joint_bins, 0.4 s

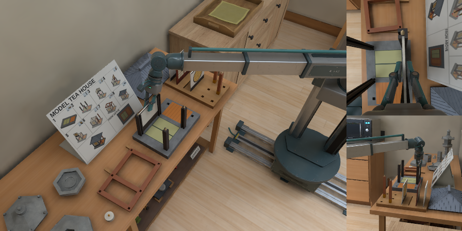R joints 53 94 247 247 21 -79 -55, 718 -764 161, 44 0 -90, 1 -100 0, 12. Torso joints 573. Base. Camera 1373 -176 1182, -52 -35 -78, -56 83 0

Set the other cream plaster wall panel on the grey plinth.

128 128 128 128 128 129 128 80 128 128 128 128
